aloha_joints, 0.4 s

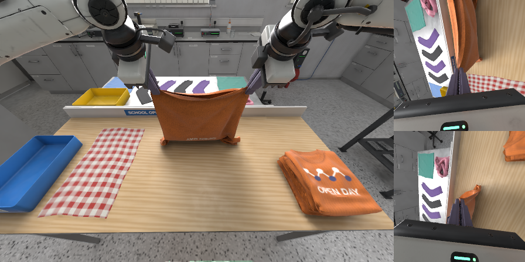R joints 123 41 -104 106 -93 77 -25, 554 -176 335, 53 0 -84, -84 0 -53, 3. L joints 105 36 -81 104 76 -92 -23, 553 137 334, 54 0 -84, -84 -1 -54, 3. Torso joints 381. Base. Head 0 46. Camera 151 0 551, 70 0 -72, 0 -100 0
[1.828, 0.621, -1.412, 1.814, 1.325, -1.606, -0.397, 0.02, 2.146, 0.724, -1.810, 1.844, -1.626, 1.344, -0.445, 0.02, 0.381, 0.000, 0.000, 0.000, -0.001, 0.798]

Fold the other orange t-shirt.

[1.756, 0.670, -1.428, 1.974, 1.388, -1.634, -0.282, 0.00, 2.123, 0.776, -1.861, 2.012, -1.586, 1.346, -0.345, 0.01, 0.380, 0.000, 0.000, 0.000, -0.001, 0.798]
